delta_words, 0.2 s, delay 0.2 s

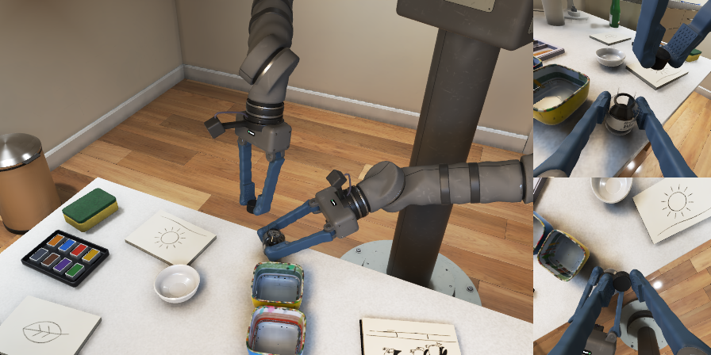R -24 559 667, -11 98 -18, -65 7 76, 25. L 3 640 642, -91 32 -28, -29 3 96, 35. Camera 671, 0 60 80, 100 1 0

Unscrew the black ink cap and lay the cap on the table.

R left 46 down 69 near 4 tipnear 4 tipleft 2 close 25 L down 4 tipaway 2 tipright 1 open 19
